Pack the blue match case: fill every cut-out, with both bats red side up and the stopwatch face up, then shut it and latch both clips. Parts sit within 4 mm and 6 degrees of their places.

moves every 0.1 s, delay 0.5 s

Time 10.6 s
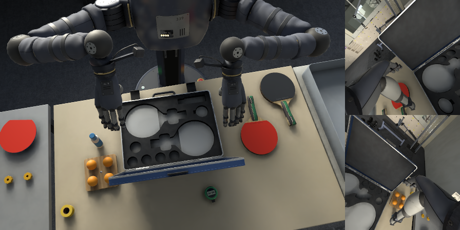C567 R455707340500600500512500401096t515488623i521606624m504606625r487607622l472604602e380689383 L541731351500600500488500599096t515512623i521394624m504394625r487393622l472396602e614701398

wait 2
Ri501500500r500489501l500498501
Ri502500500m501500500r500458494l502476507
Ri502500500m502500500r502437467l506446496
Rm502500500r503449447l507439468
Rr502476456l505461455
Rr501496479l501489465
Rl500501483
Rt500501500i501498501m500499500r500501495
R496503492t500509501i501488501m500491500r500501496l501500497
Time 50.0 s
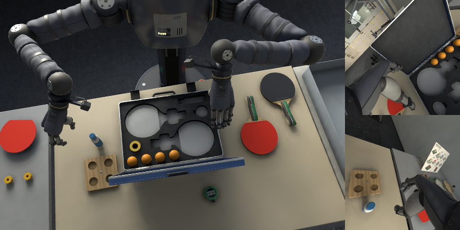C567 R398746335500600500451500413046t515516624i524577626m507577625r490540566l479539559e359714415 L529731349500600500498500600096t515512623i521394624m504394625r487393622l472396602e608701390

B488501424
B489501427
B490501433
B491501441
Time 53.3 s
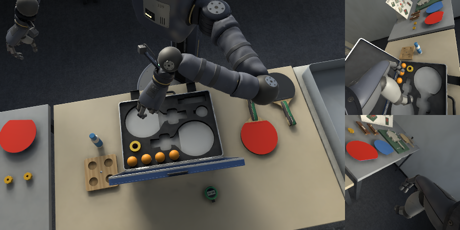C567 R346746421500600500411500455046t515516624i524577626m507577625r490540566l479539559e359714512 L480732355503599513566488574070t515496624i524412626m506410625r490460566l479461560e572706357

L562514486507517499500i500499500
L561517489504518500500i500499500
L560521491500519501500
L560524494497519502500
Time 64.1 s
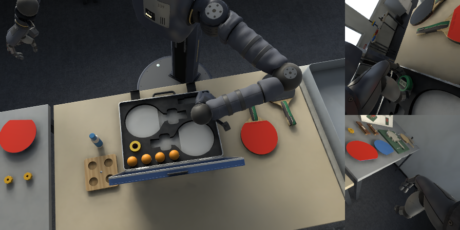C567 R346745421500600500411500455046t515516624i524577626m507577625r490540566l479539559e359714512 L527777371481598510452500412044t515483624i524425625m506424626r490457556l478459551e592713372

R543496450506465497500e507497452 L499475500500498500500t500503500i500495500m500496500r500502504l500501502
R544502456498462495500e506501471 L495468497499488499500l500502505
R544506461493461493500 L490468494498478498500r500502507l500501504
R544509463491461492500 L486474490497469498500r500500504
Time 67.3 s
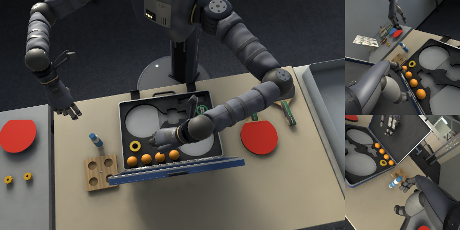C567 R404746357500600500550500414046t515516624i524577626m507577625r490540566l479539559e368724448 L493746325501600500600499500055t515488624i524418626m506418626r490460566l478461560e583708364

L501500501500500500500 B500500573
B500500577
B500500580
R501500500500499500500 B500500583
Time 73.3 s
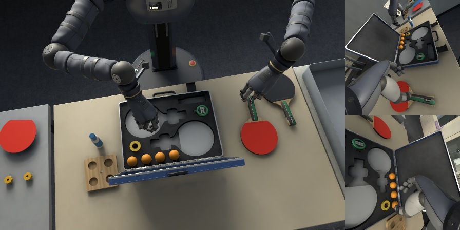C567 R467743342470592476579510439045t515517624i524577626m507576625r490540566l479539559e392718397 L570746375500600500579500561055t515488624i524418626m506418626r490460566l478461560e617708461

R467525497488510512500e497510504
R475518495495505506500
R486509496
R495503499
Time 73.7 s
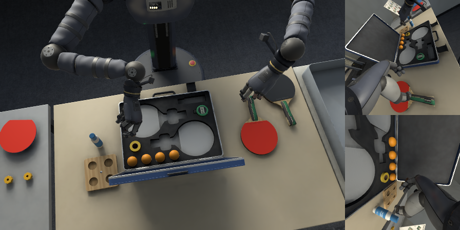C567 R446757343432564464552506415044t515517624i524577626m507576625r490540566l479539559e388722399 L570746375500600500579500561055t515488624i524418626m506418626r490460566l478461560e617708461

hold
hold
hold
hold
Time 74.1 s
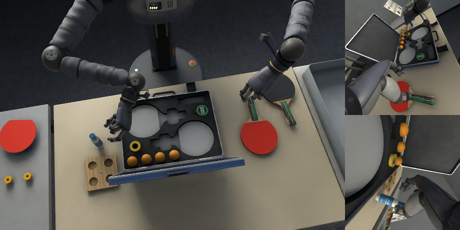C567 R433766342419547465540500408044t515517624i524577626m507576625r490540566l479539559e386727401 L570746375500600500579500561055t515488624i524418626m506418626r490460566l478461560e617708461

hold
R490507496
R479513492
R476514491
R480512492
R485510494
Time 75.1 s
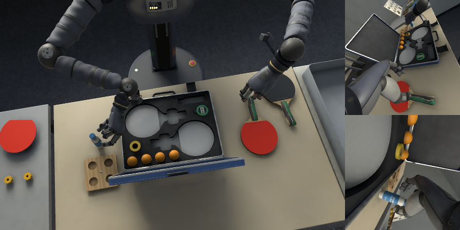C567 R425771339419547465540500408044t515517624i524577626m507576625r490540566l479539559e381728404 L570746375500600500579500561055t515488624i524418626m506418626r490460566l478461560e617708461

hold
hold
hold
Rt500505500i499494500m500495500
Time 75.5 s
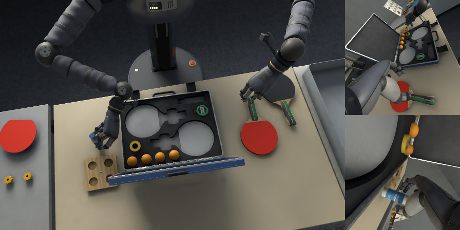C567 R420773337419547465540500408044t515517624i524577626m507576625r490540566l479539559e378728407 L570746375500600500579500561055t515488624i524418626m506418626r490460566l478461560e617708461

hold
Ri500494500
Rt500504500i500494500m500495500
Rt500504500i500495500
Rt500504500i500494500m500495500
Rt500504500i500494500m500495500
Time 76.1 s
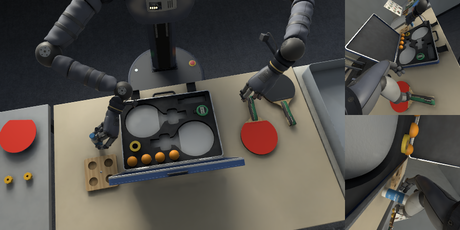C567 R420773337419547465540500408040t515519624i524574626m507574625r490540566l479539559e378728407 L570746375500600500579500561055t515488624i524418626m506418626r490460566l478461560e617708461

Rt500499500i500499500m500495500
Rt500503499i500498499m500500499
Rt501508498i499497499m500499499r500500499l500500499
Rt501513497i499495498m500498498r500500497l500500497
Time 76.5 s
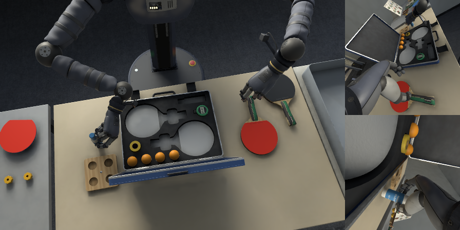C567 R421773337419547465540500408029t515524624i524567626m507568625r490540566l479539559e378728407 L570746375500600500579500561055t515488624i524418626m506418626r490460566l478461560e617708461

Rt501513497i499494498m499496498l501500497
R501492501i499493498m499495498r500500497
R501478501t501511498r500500497l501501498e497488499
R509468505501501496500m500495499l500500498e500484496
R523466512504502490500r500500497l500500498
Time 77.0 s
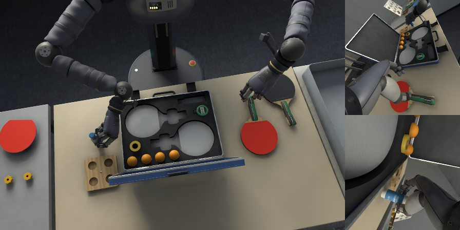C567 R421773337419547465540500408026t515524624i524564625m507566625r490540566l479539559e378728407 L570746375500600500579500561055t515488624i524418626m506418626r490460566l478461560e617708461

R538470519506504484500r500501497l500500498
R549477525508505478500
R556484529509506475500r500501498l500501498
R557487531510506474500e529505485
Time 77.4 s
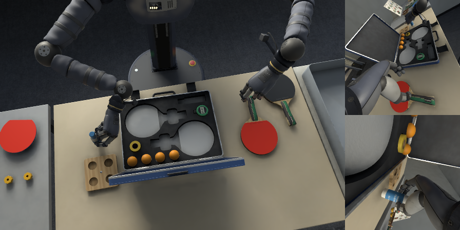C567 R421769337419547465540500408025t515526624i524564625m506566624r490540562l479539556e378726407 L570746375500600500579500561055t515488624i524418626m506418626r490460566l478461560e617708461

R557490530510506474500r500501498e531506486
R557494529510507474500e531510488
R557499529510507473500r500501499l500501499e528506490
R557503528510506473500e526508493
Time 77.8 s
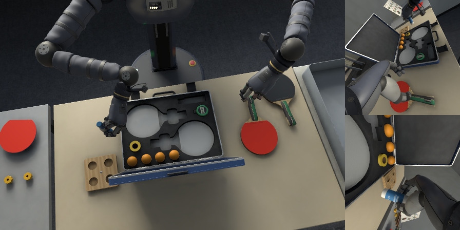C567 R436758345431567473535499406025t515525624i523564625m506566625r490540559l479540553e383723402 L570746375500600500579500561055t515488624i524418626m506418626r490460566l478461560e617708461

R556506528510506474500r499501499e525518497
R556510528510506474500e526528501
R556512527509506474500e525533505
R555514527509506474500e524534508
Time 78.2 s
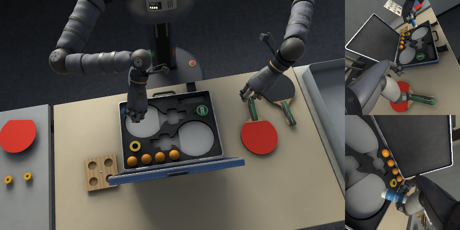C567 R462755359460591490526501404024t515525624i523564625m506566625r490541557l478541552e396727396 L570746375500600500579500561055t515488624i524418626m506418626r490460566l478461560e617708461

R550515525509506476500e520532510
R540518520507504481500
R527520513504503487500
R514522507502502493500
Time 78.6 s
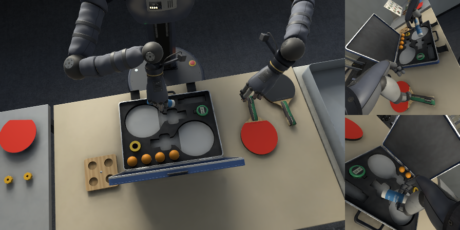C567 R488757371498600506519506402024t515525624i523564625m506566625r490542556l478542551e407734395 L570746375500600500579500561055t515488624i524418626m506418626r490460566l478461560e617708461

R504518503501501497500
R500510501
hold
hold
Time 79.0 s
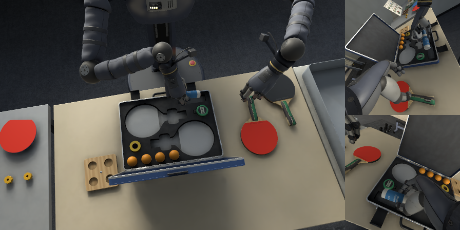C567 R510764382532593517514513402024t515525624i523564625m506566625r490542556l478542551e416747399 L570746375500600500579500561055t515488624i524418626m506418626r490460566l478461560e617708461

hold
hold
R499503499500500499500
R500507499500501498500
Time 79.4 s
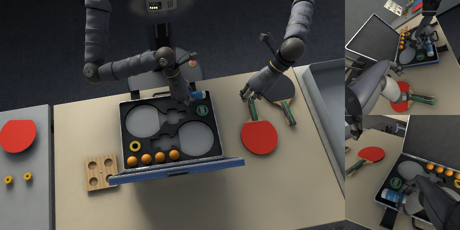C567 R514771384538591518513514402024t515525624i523564625m506566625r490542556l478542551e416753402 L570746375500600500579500561055t515488624i524418626m506418626r490460566l478461560e617708461

R500509499500501500500
R501507500
R503504501499500501500
R504503501
R503503501500500499500t500511497r500501500
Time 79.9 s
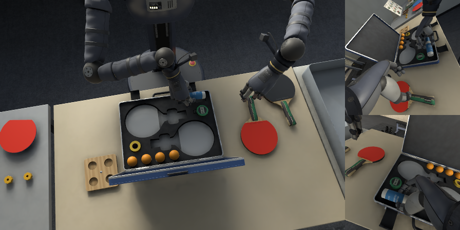C567 R514772384539590518513514402024t515526624i523564625m506566625r490542556l478542551e416753402 L570746375500600500579500561055t515488624i524418626m506418626r490460566l478461560e617708461

R502502501501500498500
R500502500501500495500
R498503499501500493500
R497502500501500493500
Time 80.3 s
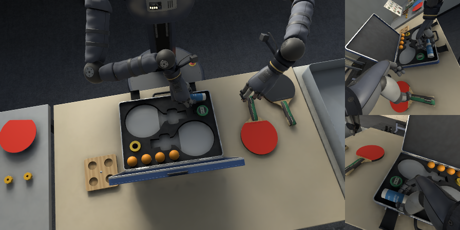C567 R515775384538591517513513402024t515525624i523564625m506566625r490542556l478542551e416755403 L570746375500600500579500561055t515488624i524418626m506418626r490460566l478461560e617708461

R498500500501500495500
hold
R499500500500500499500
hold
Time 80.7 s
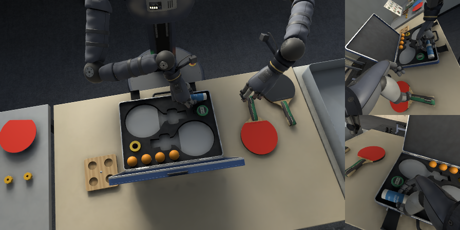C567 R516776384543588518513514402024t514526624i523564625m506566625r490543556l478542551e416756404 L570746375500600500579500561055t515488624i524418626m506418626r490460566l478461560e617708461

hold
Rt501508498i500496499m500496498 L505509500500507500500t500496500i500504500m500505500
R500499500t500503500i500499500m500499500 L511519499500515500500i500502500m500503499
R501498500t500499500i500501500m500501500 L517530498500523500500t500497500i500503500m500504500
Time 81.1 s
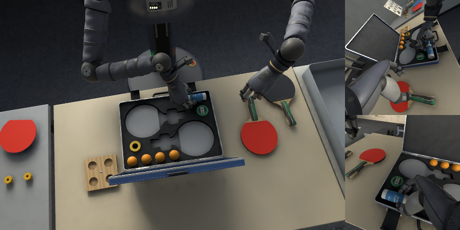C567 R515776384548586519514514402024t514526624i523564625m506566625r490543556l478542551e412758407 L570746375500600500579500561055t515488624i524418626m506418626r490460566l478461560e617708461

R501496500t500498500i500502500m500502500 L520536498500528500500t500497500i500502500m500502500
R499487500t500497500i500504500m500503500 L518538499500526500500t501493499i500504499m500504499r500499498l501499498
R496477499i500507500m500505500r500499502l500499502e500487491 L514536499500521500500t500499500i500501500m500500499r500499500l501500500
R486470495499498500500t501498500r500497504l501497503 L509530500500513500500m500499500r500500501
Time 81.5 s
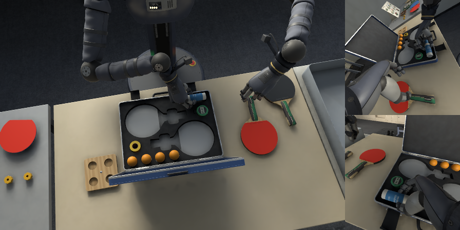C567 R515776384548585519514514402025t514525624i524564625m506566625r490543556l478542551e412758407 L571748375500600500583500555051t515486624i524420626m506420626r490460566l478461560e617709461

R473471489499496500500r500498506l501498505 L504523500500506499500
R458479483498494500500t501500500r500499504l501499503 L501512500
R447487479498492501500 Lt500501500
R441492478498491501500r500500502l500500502 L499500500500500500500
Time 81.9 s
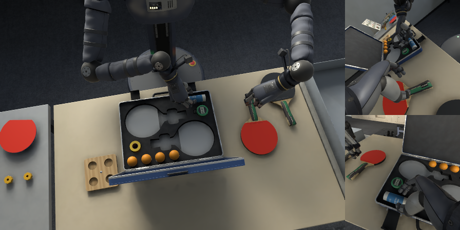C567 R515772384548585519514514402030t514523624i524567625m506569625r490543556l478542551e412758406 L579763374499600500598501522042t515481624i524424625m506424625r490460565l479461559e614715454

R441492477497491500500
R442492477497491500500r500500502
R442492477497491500500r500500502l501500502e456478523
R441493477497491501500r500500502
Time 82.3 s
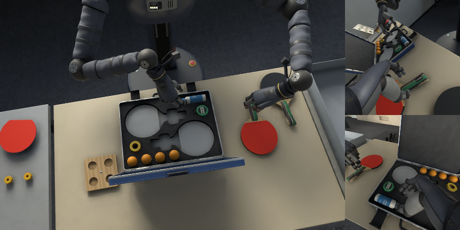C567 R501762378547586520520511403035t515522624i524571625m506572625r490541562l478539556e403751404 L581771374500600500599500513045t515483624i524423626m506422625r490460566l479461560e612718451

R441493477497491501500r500500502
R442493477498491500500l500500501
R442493477498491500500
R442492477497491501500
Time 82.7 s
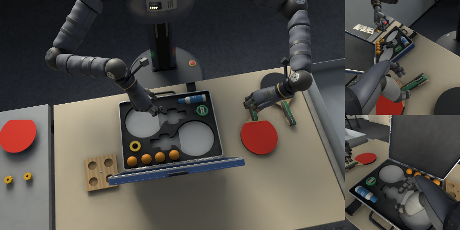C567 R476759369543587523533508406035t515522624i524571625m506572625r490541564l478539558e380744412 L581771374500600500599500513046t515484624i524423626m506422625r490460566l479461560e612718451

R442492478497491501500
R443492478497491501500
R446493479497492501500
R455494482497493501500
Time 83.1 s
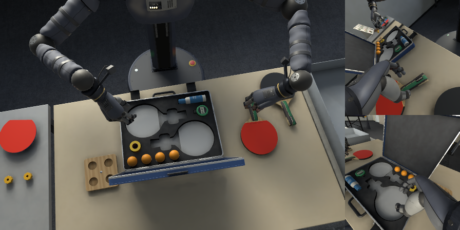C567 R451755359540588525545505411035t515522624i524571625m506572625r490541566l479539559e366736422 L581771374500600500599500513046t515484624i524423626m506422625r490460566l479461560e612718451

R467496487498495501500
R482497493499497500500
hold
hold
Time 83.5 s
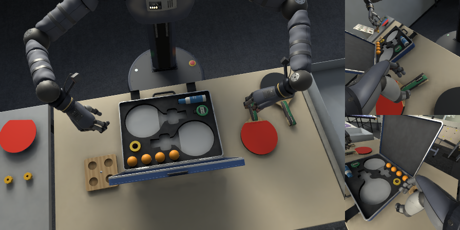C567 R426752349536590526556501417035t515522624i524571625m506572625r490541566l478539560e362732425 L581771374500600500599500513046t515484624i524423626m506422625r490460566l479461560e612718451

hold
L500511500
L500522501499501500500
L501524501
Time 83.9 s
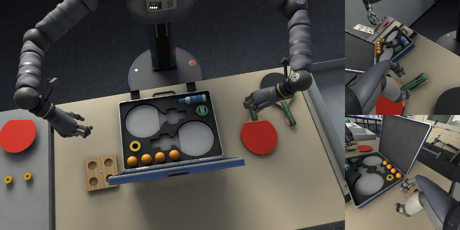C567 R414751344534590526561499421035t515522624i524571625m506572625r490541566l478539560e363730423 L581771374500600500599500513046t515484624i524423626m506422625r490460566l479461560e612718451

L501519501e499504497
R500500500 L500516501e499503497
L500513500e499503498
L500508500
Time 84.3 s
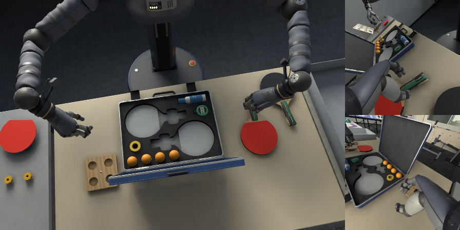C567 R414751345534590526561500421035t515522624i524571625m506572625r490541566l478539560e363730423 L581775374500600500599500513046t515484624i524423626m506422625r490460566l479461560e612719451

hold
hold
hold
hold
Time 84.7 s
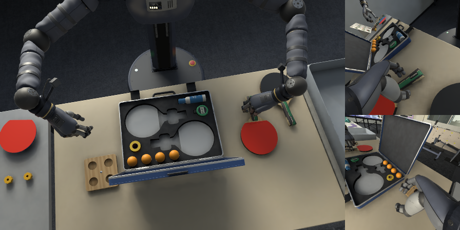C567 R414751344534591526561500421035t515522624i524571625m506572625r490541566l478539560e363730423 L581783374500600500599500512046t515484624i524423626m506422625r490460566l479461560e611721450

hold
hold
hold
hold
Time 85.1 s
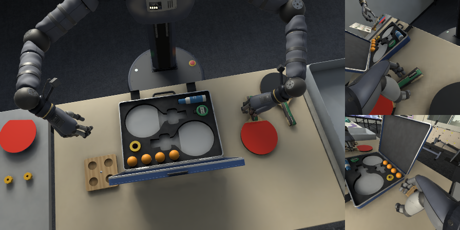C567 R414751344534591526561500421035t515522624i524571625m506572625r490541566l478539560e363730423 L581784374500600499599500512046t515484624i524423626m506422625r490460566l479461560e611722450

hold
hold
Lt500495500i500506500m500505500
hold
